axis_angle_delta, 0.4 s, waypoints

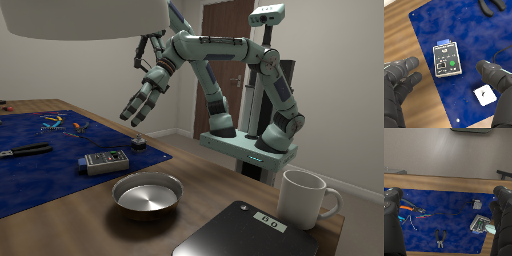R 616 -226 304, 0 0 -100, 0 100 0, 152, tips 0 -92 177, 15 90 178, -15 90 178. L 857 -5 147, 63 -12 -77, -37 -91 -16, 99, tips 0 61 176, 15 -60 178, -15 -60 178. Camera 1200 542 291, -73 -63 -26, -66 75 7

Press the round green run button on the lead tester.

done
